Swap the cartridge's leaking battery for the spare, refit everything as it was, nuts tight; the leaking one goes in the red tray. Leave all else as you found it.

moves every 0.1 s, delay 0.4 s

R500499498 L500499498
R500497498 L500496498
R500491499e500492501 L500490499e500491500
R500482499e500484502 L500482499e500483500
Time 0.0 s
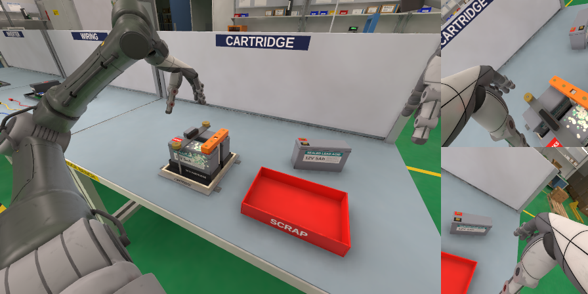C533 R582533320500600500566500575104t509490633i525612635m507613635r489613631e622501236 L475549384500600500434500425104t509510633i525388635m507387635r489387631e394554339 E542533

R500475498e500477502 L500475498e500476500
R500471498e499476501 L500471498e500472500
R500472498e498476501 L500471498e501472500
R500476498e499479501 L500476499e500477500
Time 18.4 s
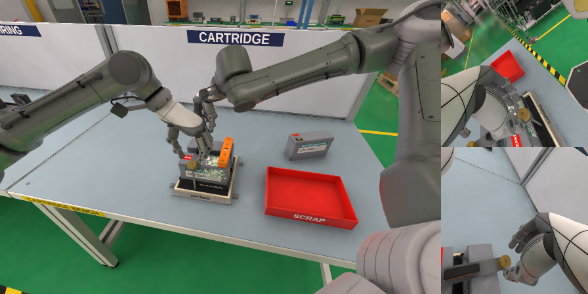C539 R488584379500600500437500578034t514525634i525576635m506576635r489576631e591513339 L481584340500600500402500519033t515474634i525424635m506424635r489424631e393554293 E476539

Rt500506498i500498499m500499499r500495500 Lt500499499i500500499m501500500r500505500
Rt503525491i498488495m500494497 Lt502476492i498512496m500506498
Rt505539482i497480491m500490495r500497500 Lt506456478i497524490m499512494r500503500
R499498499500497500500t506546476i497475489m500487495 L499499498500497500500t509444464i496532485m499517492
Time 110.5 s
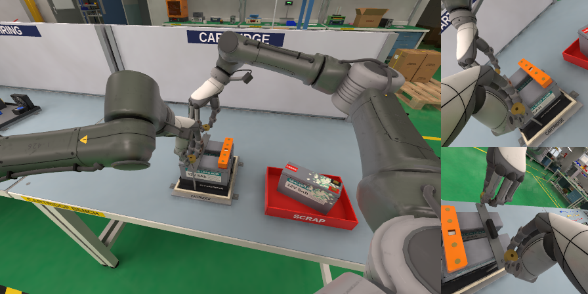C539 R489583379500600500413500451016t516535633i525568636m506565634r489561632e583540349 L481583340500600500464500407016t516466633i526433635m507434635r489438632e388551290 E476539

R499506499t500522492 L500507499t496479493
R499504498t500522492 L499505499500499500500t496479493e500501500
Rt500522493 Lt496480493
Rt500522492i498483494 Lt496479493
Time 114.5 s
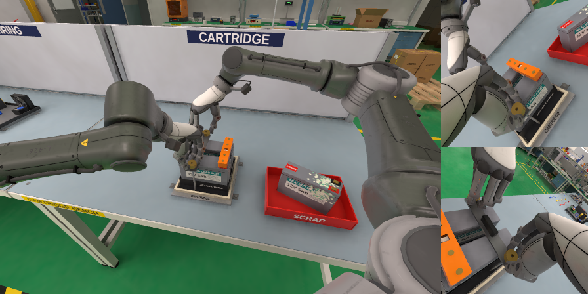C539 R489588379500600499405499470016t516534634i526567636m506565634r489561632e589540347 L481588340500600500446500416016t516466633i526433635m506435635r489438632e385554287 E476539

R501500498500519500500t499516494i498486495m500496498e506494496 L499500498500519500500t496484495i497511496m500504498
R501500498501512500500t499506499i499496499m500499500 L500500499500512501500t499495499i499504499m500502500
Rt500500501i500501500m500501500 Lt500501500i501500500m499500500
Rt500499500r500501500 L499500498i501500500r500499500
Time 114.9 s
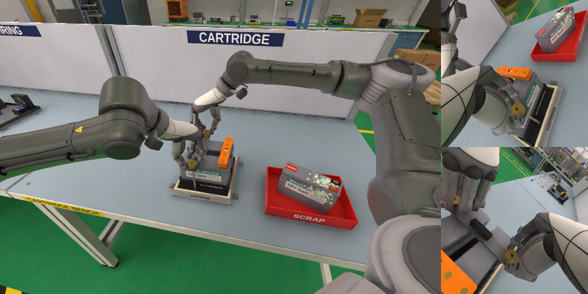C539 R489588379500600500400500498016t516535634i526568636m506565634r489561632e593538345 L481589341500600500425500434016t516466633i526433635m506435635r489438632e383553286 E476539

Ri500501500m500501500r500502500 L499500498t500501500i500499500m500499500r500498500
R499500499t500499500r500502500 Lm500499500r500498500
R498499500t500497500i500502500m500503500r500504500 L498499500t500502500i500498500m500498500r500497500
R495498507r500503500 L491498505m500498500
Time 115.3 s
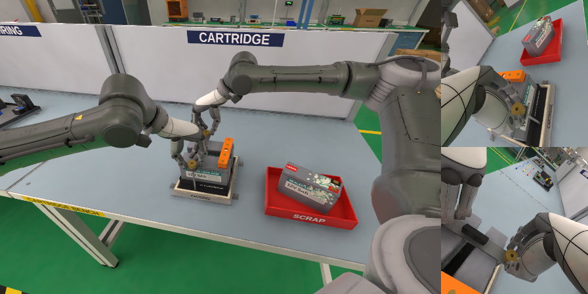C539 R489589379500600500402500518017t516534634i526568636m506566635r489561632e596536343 L481589341500600501413500451017t516467634i526432635m506435635r489438632e383553286 E476539

R491498511m500502500 L486498508t500501500
R489498493i499501499r500503500 L493499495i499501499
R491499469500499500500r500503500 L506500478500498500500t500499500
R501498458500498500500 L517499465500498500500i499507498
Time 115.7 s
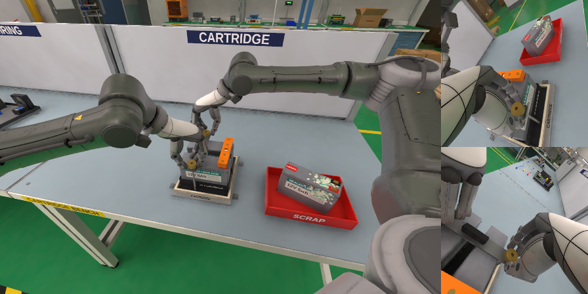C539 R489589379500600500402500518020t516533634i526571636m506568635r489563632e596536343 L481589341500600500413500451020t516468634i526430636m506433635r489436632e383553286 E476539

R511498465500498500500t501508499 L520498465500498500500i499508498
R515498494500498500500i500499500r500503500e512497493 L517499487i500502500m501509497
R512499521499498500500t500501500r500501499e500499500 L510500513499498500500r501510497
R508500537500498500500t500499500 L495501534499498500500m500501500r501509497
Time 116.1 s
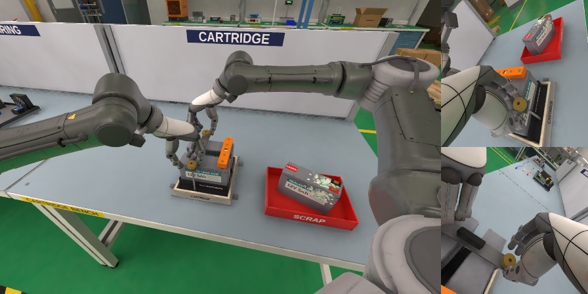C539 R486589379500600500402500518031t514524635i525572636m506570635r489567632e594536343 L478589341500600500413500451026t515469634i527423636m506431635r489434632e381553284 E476539

R505501538500498500500m500499500r500494498 L482501538500498500500i500499500r500504499
R494501524m499494498r500498500 L476500522501498500500m500497500r500498500
R484499506500499500500 L479499501501498500500e485497488
R483498480501498500500r500501500e489504506 L493498480501498500500t500499500r500495501e488498490
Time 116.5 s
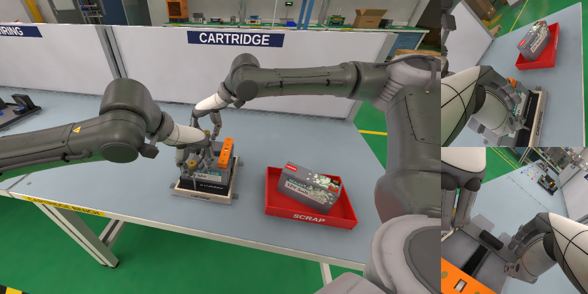C539 R490588374500600500401500515025t515531634i525572635m507572635r489577633e598535342 L486588336500600500414500448021t515468634i526430635m506432635r489433632e384553288 E476539

R490497461i500499500m500501500e502494498 L509498469500498500500r500495501
R504498458500498500500m500501501e514492492 L521499464500498500500r500496500
R514498468500498500500t501508499 L522500467i499507499
R515499497500498500500t500503500 L517500490500499500500i499502500m501506499
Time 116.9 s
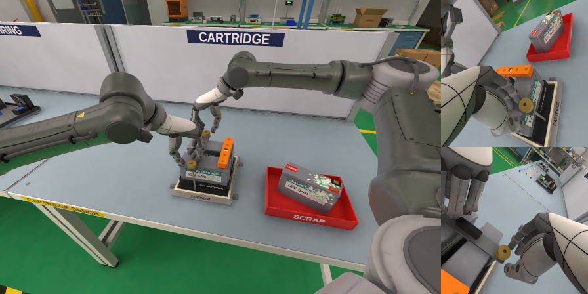C539 R488589383500600499401500512025t515530634i525572635m506570635r489571631e593537344 L478589344500600500416500446023t515469634i526429635m506430635r489434631e382552285 E476539

R510500523t500501500 L509500516499498500500m500502500
R505501538499498500500r499496499 L494500534r500504499
R502501538r499493499 L480500536500498500500t500501500i500499500r500501500
R492500524500499499500m500494498r500498500 L474499520501498500500r500499500
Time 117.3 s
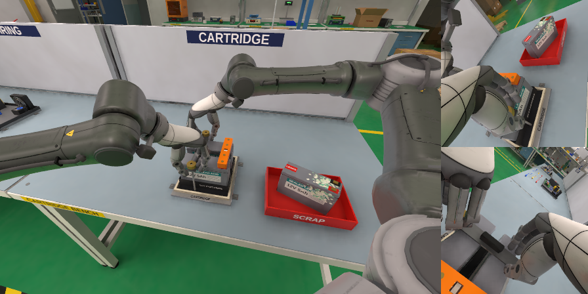C539 R488589370500600500400500509025t515530634i525571635m506571635r489573631e597535342 L484589333500600501418500443025t515469634i526429635m506427635r488424632e382552285 E476539

R483500505501499499500 L478499500501498500500t501494499
R484499479501498500500i499498500r500501500 L494499480501498500500t500498500
R493498461501498500500e507496496 L511498470500498500500
R507498458500498500500m500501500e516494491 L523499465500498500500i500504500
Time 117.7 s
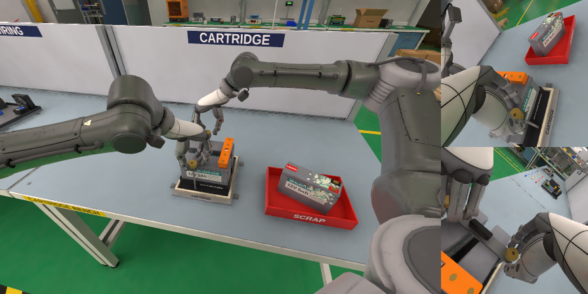C539 R491589380499600500400499506027t515531634i526574636m506575636r489572631e595537344 L484589341500600499419499442029t514475635i525429635m506429635r489429631e385552288 E476539

R516498469500498500500t501507499e519494489 L524499469i500507499
R515499497500498500500 L517500491500499500500i500502500m501506498
R508500524499498500500 L508501517499498500500r500506499
R502500540499498500500r500496499 L491501534i500499500
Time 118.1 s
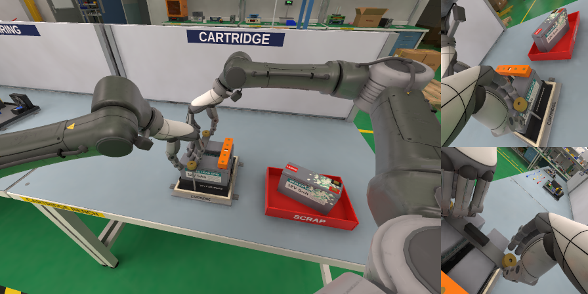C539 R486589376500600500400500504031t514524635i525571636m507571635r489571631e593536344 L479589339500600500421500439027t515470634i525424636m506429635r489428631e381552284 E476539

R499501539t500499500m500499500r500493499 L478500535500498500500m500499500r500501500
R491500522500499500500m499494499r500498500 L473498518501498500500
R483499503501499500500 L479499497501498500500t501494499r500499500
R486498478501498500500r500501500 L495499480501498500500t500498500
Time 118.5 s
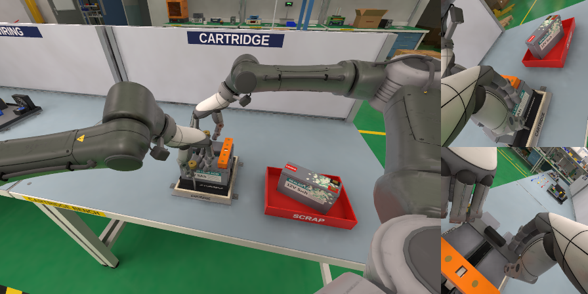C539 R491589372500600501400500501025t515530634i525571636m507572635r489577632e597536343 L486589335500600501422500437024t515470634i525430635m506429635r489427631e385553288 E476539

R495498461501498500500e506493496 L512499471500498500500
R510498459500498500500t501504500e518493490 L525499467500498500500
R518498470500498500500t501508499 L527499470i500507499m500501500
R515499499500498500500t500503500 L518499492500499500500t500501500i500502500m500507499
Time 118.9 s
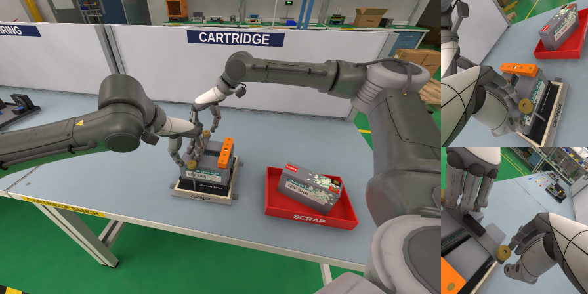C539 R487589383500600499400500499025t515530634i525571636m506571635r489571631e591538345 L477589343500600500424500435025t515470634i525429635m507429635r489429631e382553284 E476539

R506500524499498500500 L507500517499498500500r501506499
R499501538499498500500 L489501533i500499500m500501500
R498501538t500499500r499494499 L477501533500498500500m500499500
R500500525r500498500 L480499521t500499500m500499500r500499500
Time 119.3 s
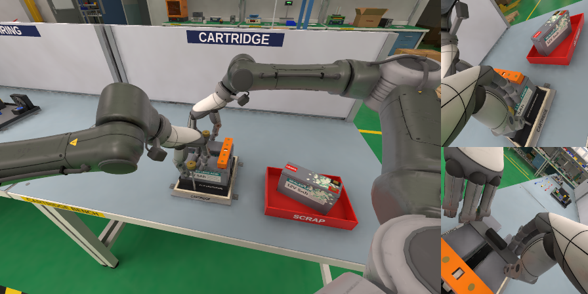C539 R489589371500600500400500496026t515529634i525571636m506571635r489572631e597535342 L483589334500600501426500432026t515469634i525428635m507425636r488424632e383553286 E476539

R501499511501500499500 L492498509t501493499r500499500
Ri500495499r500501500 Lt500497500
R500498499 Lt500499500m500496501
Ri500495499 Lm500495501
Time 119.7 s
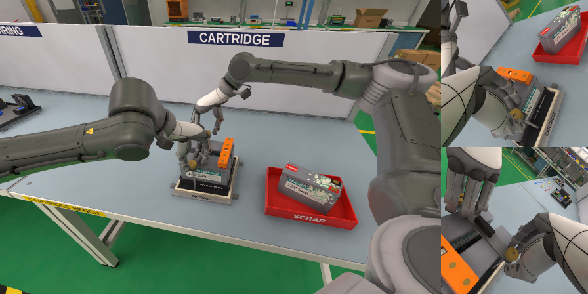C539 R490589381499600499400499492027t515531634i525575636m506572636r489572631e593538345 L482589343499600500428499430030t514476635i525429635m506429635r489429631e385553288 E476539

Ri500494498
R498499498 L498501498m500494502
R490499496i499494498 L491501494e492498494
R482498492e486499506 L485501488m499495502
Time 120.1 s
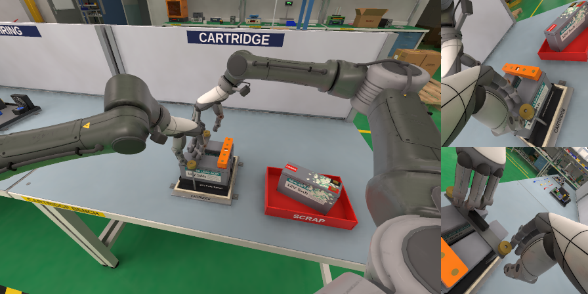C539 R491589384500600500400500492026t515530634i525574636m506571635r489572631e591538346 L480589346500600500428500430023t515470635i525429635m507432634r489428631e384553287 E476539

R485498476500499500500e497496501 L496501479499499500500
R496497462i500502501e510491495 L513498473m500501500
R513500459500498500500t501504499i501503501e521494489 L528500468500498500500m500503499
R521498471500498501500t502509499i501503501 L529499471500498500500i500507499
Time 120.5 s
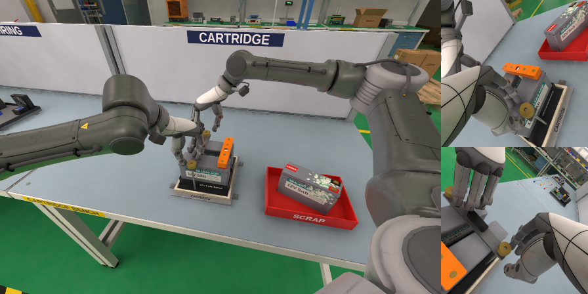C539 R489589384500600500400500492024t515530634i525570635m506571635r489572631e590538346 L479588345500600501428500430025t515470635i525429635m507428635r489428631e383552286 E476539

R515499499500498500500 L519499493500498500500i500502500m501506498
R504500525499498500500t500501500 L505500518r500505499
R497501539499498500500r500495499 L486500533499498500500r500503500
R494502538500498500500t500499500r500494499 L473501532r500501500
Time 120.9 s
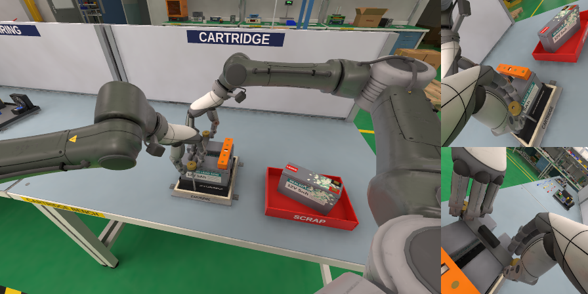C539 R488589372500600500400500491026t515528635i525569635m506571635r489572631e594536344 L482589336500600500430500429028t515470634i525427636m506423637r489428631e382552285 E476539

R488500521500498499500r500498500 L471499515501498500500
R483499501r499500500 L479499495501498500500t501494499
R488498476501498500500i499498500r500501500 L497499479501497500500m499498501
R500498460i499500500e514494493 L515498473t500500499
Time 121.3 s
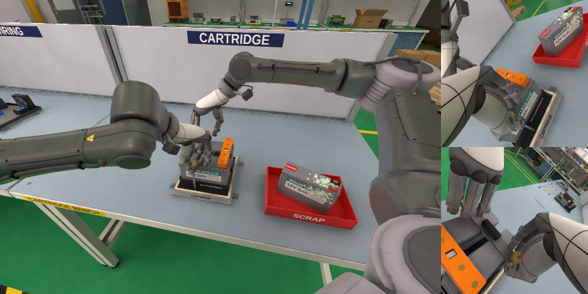C539 R491589378499600500401499487026t515531634i525571635m507576637r489573631e593537345 L485589340500600499431499427026t515472635i525429636m507429635r489428631e386552289 E476539

R516499460500498500500e524494488 L530499470500499500500i500503499
R522498473500498500500t501508499e523496488 L531499473500498500500t500501500i499506499
R515499501500498500500e508501496 L520500494m501506498
R502500525499498500500t500501500i501500500e488506507 L504500518499498500500
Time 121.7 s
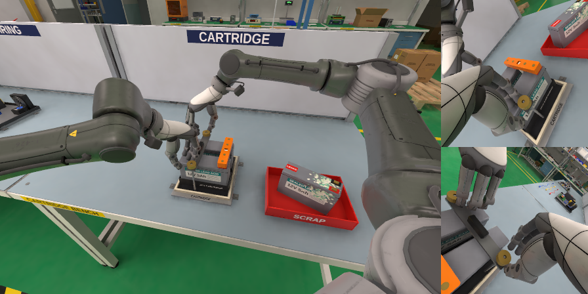C539 R486589380500600500401500485028t515526635i525571635m506571635r488571631e588538347 L477589341500600500434500425025t515469634i525426636m507429635r489429631e381552284 E476539

R494501538499498500500r500495499e477510513 L483500532499498500500
R491501538r500494499e475509513 L471500530500498500500i500499500
R486500521500499499500r500498500e476505511 L469499512501498500500
R482499500501498499500r499500500e481501508 L479499493501498500500t501493499m500499500
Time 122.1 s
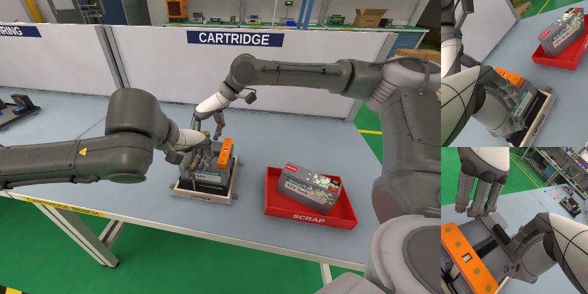C539 R492589371500600501402500482024t515531634i524571635m506571635r489576632e596536343 L487589334500600501436500423025t515470634i524429635m506429636r489427632e386553289 E476539

R490498475r500501500 L499499479500498500500t500498500
R504497461501498500500 L518498475500498500500
R519498461500498501500 L532499473500498500500i501503499
R524498474500498501500t501508499 L532499476i501507499
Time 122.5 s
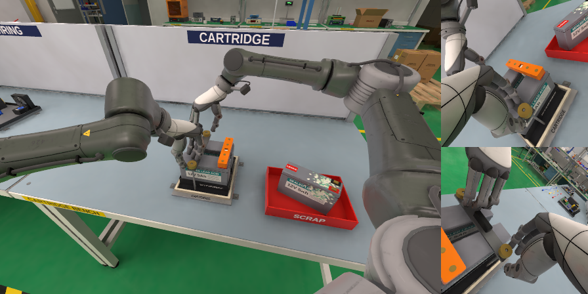C539 R488589384500600499402500479025t515530634i525572636m506571635r489571631e587539347 L478589344500600500438500421026t515472634i524429636m507431635r489428631e383552286 E476539

R514499502500498500500t500502499 L519500496500499500500i500502500m500506499
R500500525499498499500 L503500518500498500500
R491501538499498499500t500499500r499494499e474506513 L481500531
R488501537500498500500 L469501527500498500500
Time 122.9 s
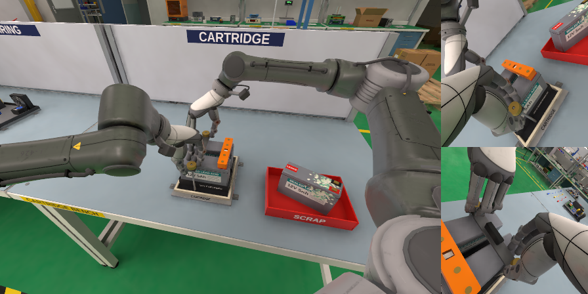C539 R489589372500600500403500476026t515528635i525571635m506571635r489572631e592537345 L483589336500600500441500419028t515470634i525427636m507424636r489429631e384553286 E476539

R484500519r500499500 L468499510500498500500m500499500
R482499498501499500500 L479499492500498500500t501493499m500499500
R492499474501498499500 L501498480501498500500t500498500
R507498461501498500500 L520498476501498500500
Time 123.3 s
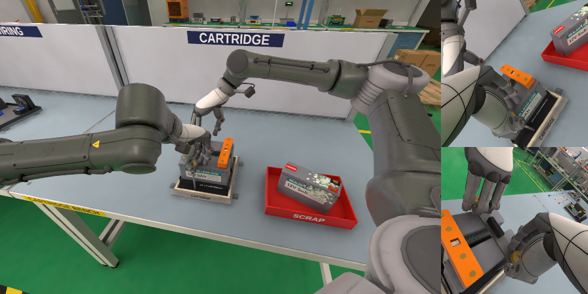C539 R491589377500600500404500473026t515531634i525571635m507576637r489574632e590539347 L486589340500600500443500418024t515470634i525429636m507429635r489428631e387553290 E476539

R521499463500498500500e526494488 L533499475500498500500
R526498476t501508499 L534499478i500506499
R514498503499498500500 L519500498500499500500m500506498
R498500525499498500500t500501500 L501501518499498500500
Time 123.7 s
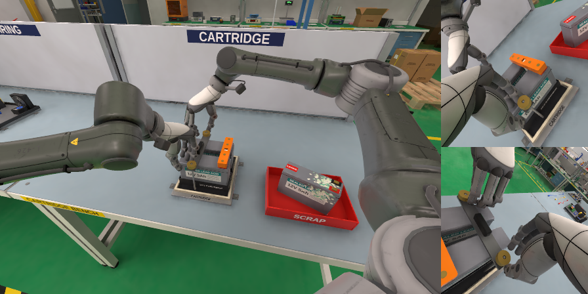C539 R486589380500600500404500471028t515526635i525571635m506571635r489571631e586539348 L477589341500600500446500416025t515469634i524426636m507429635r489429631e382553284 E476539

R488501538500498500500 L479500529i500499500
R485501536500498499500r499494498 L467500525500498500500m500500501
R483500518r500499499 L467499508501498500500
R482499497501499500500e484499506 L479499491501498500500t501494499
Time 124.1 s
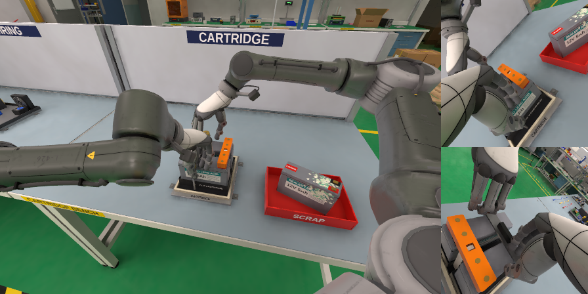C539 R493589372500600500405500468024t515530634i525570635m506571635r489576632e594538344 L488589335500600501447500415024t515470635i525429636m507429635r489427632e388554291 E476539

R494498474501498500500i499498500e504496498 L502499480501498500500t500498499m500499500
R509497462e519494492 L522498477500498500500
R523499465500498500500 L536499477500498500500t500501500i501503499
R527498478500498501500t501508499 L535499481t500501500i501507499e526497519
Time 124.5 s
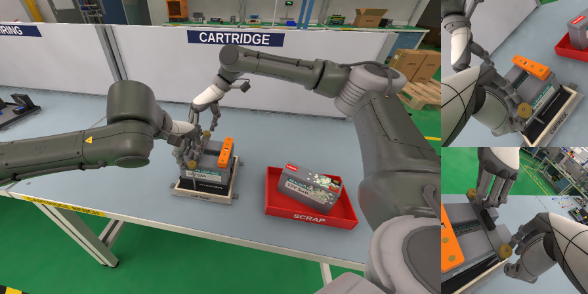C539 R488589383500600499406500465025t515530634i525572636m506571635r489571631e584541349 L478589344500600500450500413026t515471635i525429636m506430636r489428631e384554287 E476539

R516499502499497500500i501492498 L520500499500499500500m501506498e517497512
R501500522t500501500i503482497 L502500517499498500500i500501500m500504499
R488500534499497499500i501493499r500498500 L479499526i499499500m500501500
R483501535500498499500t500499500i500499500r499496500 L464500523500498500500
